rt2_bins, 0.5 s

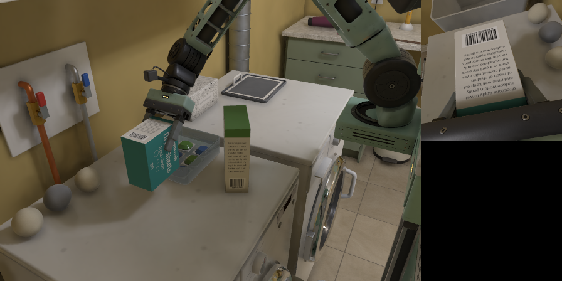R 664 234 162, 0 70 -71, 100 0 0, 69. Camera 177 785 591, 44 -74 -51, -86 -50 -3

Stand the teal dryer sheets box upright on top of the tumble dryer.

0 124 78 153 72 121 136 100
